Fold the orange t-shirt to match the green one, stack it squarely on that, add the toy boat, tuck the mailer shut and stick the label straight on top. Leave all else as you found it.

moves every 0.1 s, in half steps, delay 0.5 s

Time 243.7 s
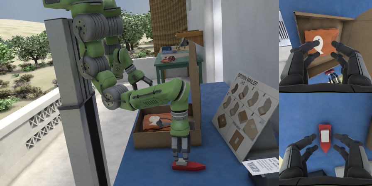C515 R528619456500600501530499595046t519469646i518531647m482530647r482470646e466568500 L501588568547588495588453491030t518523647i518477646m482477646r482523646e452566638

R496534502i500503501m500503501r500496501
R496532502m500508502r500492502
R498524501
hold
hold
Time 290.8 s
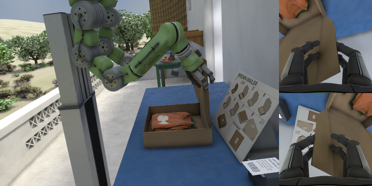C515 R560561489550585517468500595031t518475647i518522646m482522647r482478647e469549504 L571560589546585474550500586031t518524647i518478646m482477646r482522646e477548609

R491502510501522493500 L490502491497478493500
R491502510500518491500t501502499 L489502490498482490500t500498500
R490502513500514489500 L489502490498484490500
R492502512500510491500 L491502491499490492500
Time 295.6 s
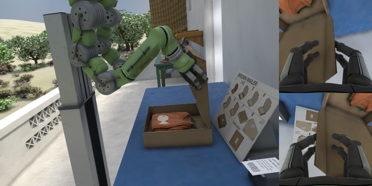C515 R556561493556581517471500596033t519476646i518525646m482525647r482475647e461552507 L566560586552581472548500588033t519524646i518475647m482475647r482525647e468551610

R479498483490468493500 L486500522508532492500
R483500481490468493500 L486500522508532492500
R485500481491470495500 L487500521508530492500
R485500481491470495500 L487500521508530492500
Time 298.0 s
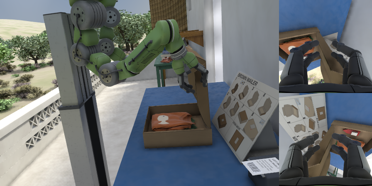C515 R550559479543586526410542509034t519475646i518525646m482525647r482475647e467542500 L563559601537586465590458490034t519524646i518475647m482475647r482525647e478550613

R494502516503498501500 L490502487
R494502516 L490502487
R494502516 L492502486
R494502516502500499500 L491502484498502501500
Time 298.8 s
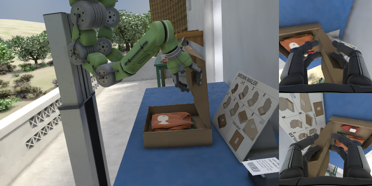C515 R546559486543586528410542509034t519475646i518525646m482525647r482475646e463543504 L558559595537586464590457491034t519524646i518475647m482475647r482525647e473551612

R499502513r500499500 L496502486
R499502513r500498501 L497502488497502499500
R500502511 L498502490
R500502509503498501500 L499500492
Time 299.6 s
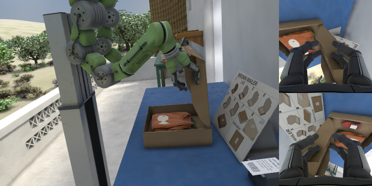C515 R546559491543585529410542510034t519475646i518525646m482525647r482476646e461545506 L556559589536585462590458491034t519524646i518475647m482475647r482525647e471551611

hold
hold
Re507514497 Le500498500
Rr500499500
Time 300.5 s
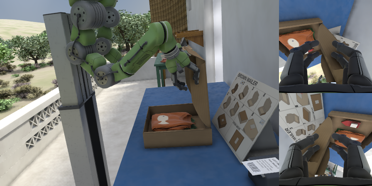C515 R546559493543585530410542510034t519475646i518525646m482525647r482475647e461546506 L556559588536585462590457491034t519524646i518475647m482475647r482525647e471551611

R461514506501500506500 L461514502501502506500
R457516506501500508500r500501500 L455518502501500506500r500499500
R454520505501498508500 L451520504501500508500
R450524505500498509500 L450524505501502508500
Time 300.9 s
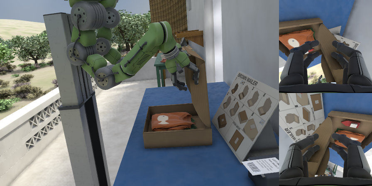C515 R545559493543585530410542510034t519475646i518525646m482525647r482475647e461546506 L556559588536585462590458491034t519524646i518475647m482475647r482525647e470551611

R448530506500498511500 L450528505500502511500
R498502501500500500500 L498502501500500500500r500498501
Rr500502499
Rr500501500
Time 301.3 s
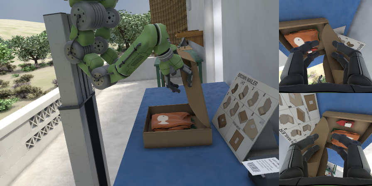C515 R537562494539587530408538510034t519475646i518525646m482525647r482473647e456546509 L548562589533587462592461491034t519525646i518475647m482475647r482526646e464551611

Lr500501500
Lr500501500
hold
R498500501
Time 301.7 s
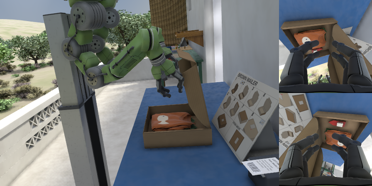C515 R530565494536588531407535510034t519475646i518525646m482525647r482474647e451546511 L540565590529588462593465491034t519524646i518475647m482475647r482525646e458551610

R504502500 L505502502 B498499500
R510502502 L510502502 B496498500
R511502504 L511502504 B495497500
R511500506 L511500506 B493497500
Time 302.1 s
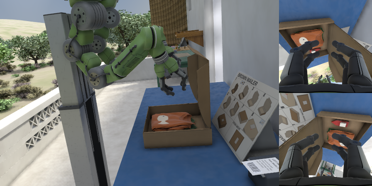C515 R533564494537588530407535510034t519475646i518525646m482525647r482475647e452546511 L543564590530588463593464490034t519524646i518475647m482475647r482525647e459551610

R514500507 L514500507 B491496500
R518502507 L518502507 B490495500
R522502510 L522502510 B489494500
R525502511 L524502509 B488494500
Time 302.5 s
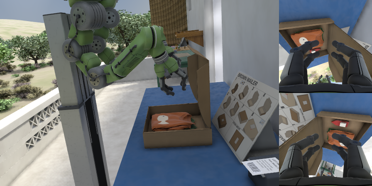C515 R533564494537588530407535510034t519475646i518525646m482525647r482475647e452546510 L543564590530588463593464490034t519524646i518475647m482475647r482525647e459551610

R526500510 L526500510 B487493500
R526500510 L527500512 B486493500
R527502512 L527500512 B486493500
R527502512 L527500512 B485493500
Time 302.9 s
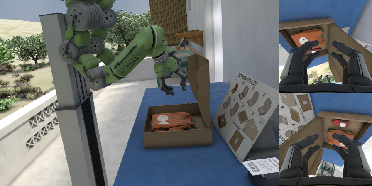C515 R532564494537588530407535510034t519475646i518525646m482525647r482475647e451547507 L543564590530588463593464490034t519524646i518475647m482475647r482525647e459551609

R529500511 L530502513 B485493500
R529500511 L530502513 B485493500
R527502512 L527502512 B486493500
R527502512 L526500510 B487493500
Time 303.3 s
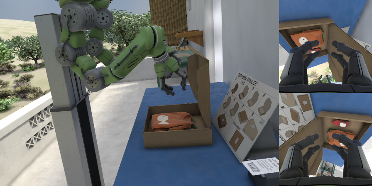C515 R533564494536588530407535510034t519475646i518525646m482525647r482475647e449547504 L543564590530588463593464490034t519524646i518475647m482475647r482525647e459550607

R526500510 L526500510 B487493500
R524500509 L524502509 B488494500
R521500508 L521502508 B489494500
R517502508 L517500508 B490495500
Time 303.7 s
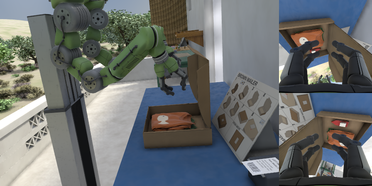C515 R532564494536588530407535510034t519475646i518525646m482525647r482475647e448547500 L543564590530588463593464490034t519524646i518475647m482475647r482525647e459549606

R515502509 L515502509 B492496500
R511502506 L511502506 B493497500
R509500505 L509502505 B495497500
R505502502 L506502504 B497498500
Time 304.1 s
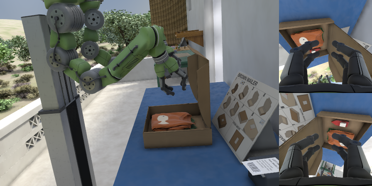C515 R533564494536588530407535510034t519475646i518525646m482525647r482475647e446547497 L543564590530588463593464490034t519524646i518475647m482475647r482525647e458548605

hold
R500502500
hold
hold
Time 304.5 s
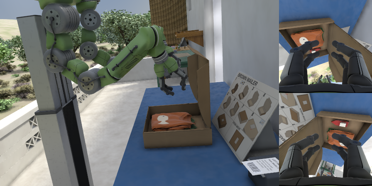C515 R532564494537588530407535510034t519475646i518525646m482525647r482475647e445547495 L542564590530588463593464490034t519524646i518475647m482475647r482525647e458548604

hold
hold
hold
hold
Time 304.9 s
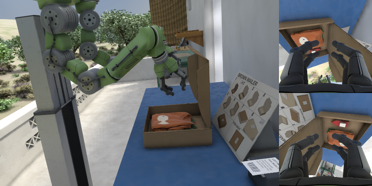C515 R532564494537588530407535510034t519475646i518525646m482525647r482475647e445547495 L543564590530588463593464490034t519524646i518475647m482475647r482525647e458548604

hold
hold
hold
R505502476501494502500t499496500i500504500m500504500r500495500 L508502523499506503500t500505501i500496500m500496500r500504500
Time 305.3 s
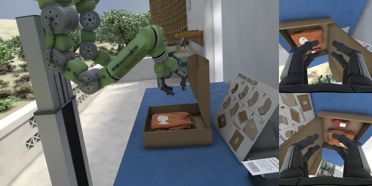C515 R532564494537588530407535510034t519475646i518525646m482525647r482475647e445547495 L543564590530588463593464490034t519524646i518475647m482475647r482525647e458548604

R509502452503488503500t499490500i500510500m500510500r500490500 L520502546498512505500t500510501i500490500m500490500r500510500
R513504442503486503500 L526502554498514505500t500510500
R517504444502488504500 L527502551498514505500
R524502456502488505500 L530502539498512505500
R532500468502490505500 L536500528500510504500
R537502475502490504500 L541500519500510504500
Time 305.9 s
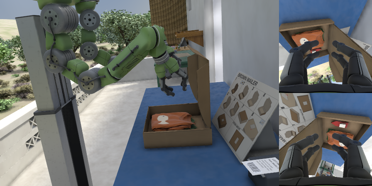C515 R533564491535588532406535507038t518473646i518527646m482527647r482473647e446546494 L544564593528588461593465488038t519527647i518473647m482473647r482527647e459547604

R540502476502490504500 L544502515499510503500
R543502483502490504500 L546502506499510503500
R547502492501490502500 L548502499499510503500
R549502496501490502500 L550502493499510503500
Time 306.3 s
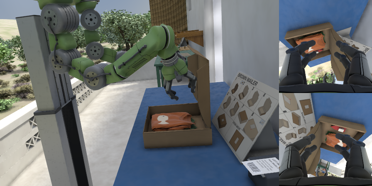C515 R538564481529588538405531499053t518465646i518535646m482535647r482466647e454541487 L550564602520588457593469479054t519535646i518465647m482466647r482535647e469542610

R550502500501492502500 L549502491501508502500
R552500510501492502500 L548500481501508502500
R552500518501492502500 L546500471501508502500
R552500523500494500500 L546500466500506500500
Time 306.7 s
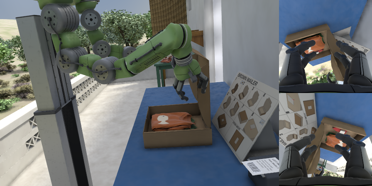C515 R547565476522588541404528492054t518465646i518535646m482535647r482465647e465535482 L560565604513588455592472472054t519535646i518465647m482465647r482535647e480536613

R546500525498494501500 L542500466500506500500
R524500524 L518500472
R499500522 L495500478
R486500517 L483500486
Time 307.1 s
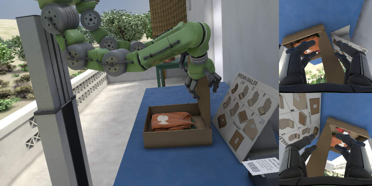C515 R558565477517588543404526486054t518465646i518535646m482535647r482465647e476528479 L571565601508589454590475466054t519535646i518465647m482465647r482535647e492529614

R485498515 L483498486
R489502516 L487500486
R494502516 L489502485
R495502518 L491502484
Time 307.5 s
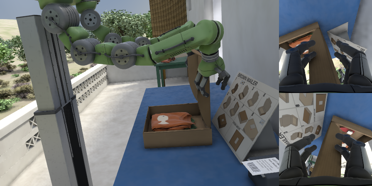C515 R566565482514589544405524482054t518465646i518535646m482535647r482465647e485522480 L578565594505589454589476463054t519535646i518465647m482465647r482535647e500524611

R495500518 L491500484
R495500518 L491500484
R494500516 L493500484
R497500517 L494500485
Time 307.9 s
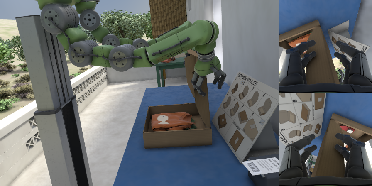C515 R564565486515589543405525482054t518465646i518535646m482535647r482465647e483525482 L575565591506589454589475463054t519535646i518465647m482465647r482535647e497526610

R498500516 L495500485
R498500514m500498500 L496500486
R497500512 L496500486
R499500512m500497500 L495502489
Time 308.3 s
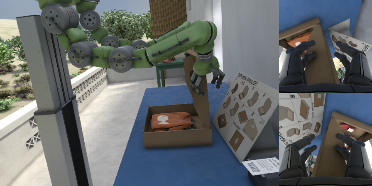C515 R563565489515589543405525482054t518465646i518535646m482536647r482465647e482526484 L574565588506589454589475463054t519535646i518465647m482465647r482535647e496528608

R499500512 L496500491m500502499
L497500493
Rm500496499 Lm500503500
hold
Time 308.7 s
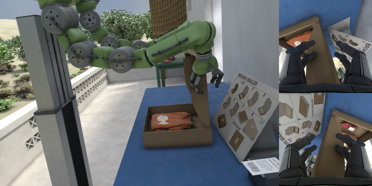C515 R563565492515589543405525482054t518465646i518535646m482537647r482465647e481527485 L573565586506589454589475462054t519535646i518465647m482464647r482535647e495528607

hold
Rm500496500 Lm500503500
R495500502 L493500499
R482500504 L482500499
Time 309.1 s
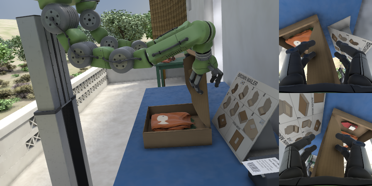C515 R563565493515589543405525482054t518465646i518535646m482536647r482465647e481527486 L573565584506589454589475462054t519535646i518465647m482464646r482535647e495528606

R471500504502500499500 L471500500
R465500505 L465500500
R461500506 L461502502499500498500
R457504506 L458504503
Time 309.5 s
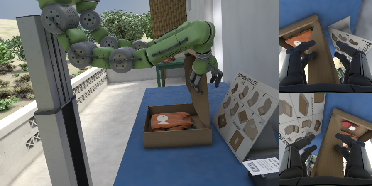C515 R563565493515589543405525482054t518465646i518535646m482535646r482465647e481527486 L573565584506589454589475462054t519535646i518465647m482465647r482535647e495528606

R457506506501502497500 L455506502
R456508504 L455508502
R454510505m500499500 L455510502499498498500m500501500
R454512505500500500500 L455512502
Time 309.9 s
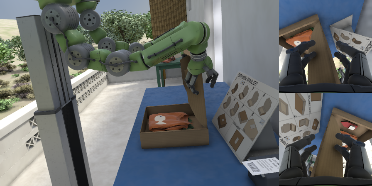C515 R558565494516589544405526482054t518465646i518535646m482534647r482465647e477530486 L568565584506589454589475462054t519535646i518465647m482465647r482535647e491531606

R454514505 L455514502
R457516506500500500500 L456516504497500499500
R459518505501500497500m500501500 L458518503
R459520505 L458520503500500500500m500499500
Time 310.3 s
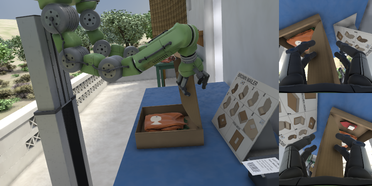C515 R549566495517588543405527482054t518465646i518535646m482533647r482465647e469535488 L559566585507589454589474462054t519535646i518465647m482466646r482535647e483535606

R458522503m500502500 L458522503500500500500
R458524503500500500500 L460524504499500498500
R465522505 L467520504
Rm500501500 L481512502
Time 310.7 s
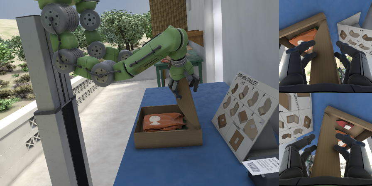C515 R541569496518588543406528482054t518465646i518535646m482533646r482465647e461539490 L550569586509588454588472463054t519535646i518465647m482466646r482535647e474540606

R494504501500500500500
Lm500499501r500499499
hold
R496504502r500502499 L496502500m500500501
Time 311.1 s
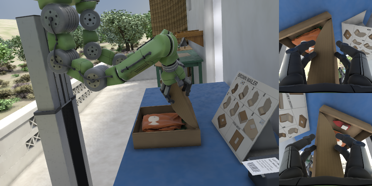C515 R533572497519588543406529482054t518465646i518535646m482534646r482464647e453543492 L543572587509588453588471463054t519535646i518465647m482466646r482535647e466544605

R488506503 L487504499
R479508503 L478508499
R473512503r500502500 L474512501m500501500r500500501
R471514504 L472514501499500498500
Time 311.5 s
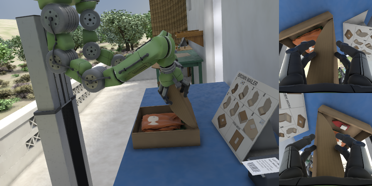C515 R531574497519588543406529482054t518465646i518535646m482535646r482464647e450544493 L541574587509588453588471463054t519535646i518465647m482464647r482535647e464545605

R471516504499500498500 L472516501
R473518503 L473516503m500501499
R475520502 L473518503
R475520502m500499501r500503501 L475520502502500499500r500498500
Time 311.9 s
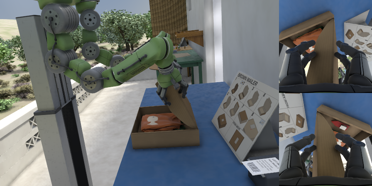C515 R529575497519588543406529482054t518465646i518535646m482536646r482464646e449545493 L538575587509588453588471463054t519535646i518465647m482464647r482535646e462546605

R475522502502500499500 L477520502
R476522504 L477520502499500498500
R477522503m500498500r500504500 L477522502m500502500r500497499
R477522503 L478522501
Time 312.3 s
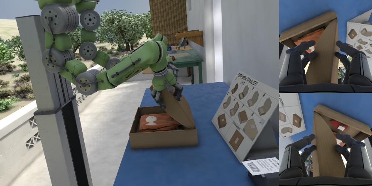C515 R523578498520588543406530482054t518465646i518535646m482536646r482464646e443547495 L533578588510588453588470463054t519535646i518465647m482464647r482536647e456548604

R477526503m500497499 L478524501m500503500
R481524502499502498500r500505500 L479524503r500497500
R487518501m500496499 L486518502
Lm500504499
